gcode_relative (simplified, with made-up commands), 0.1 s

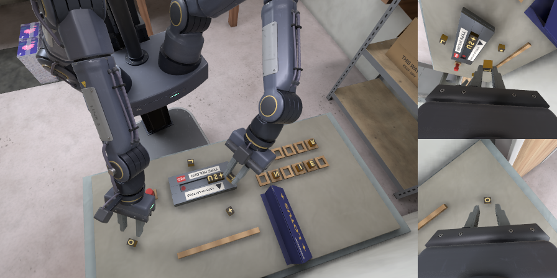R 554 -228 81, 36 -36 -86, -70 -71 0, 36. L 574 63 149, 14 -53 -84, 97 25 1, 20. Base. Camera 726 -86 723, -43 23 -88, 47 88 0

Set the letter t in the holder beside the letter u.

T2 G91 G1 X-7.8 Y-8.1 Z-6.3 A0.0 B0.0 C-4.0 S0.0
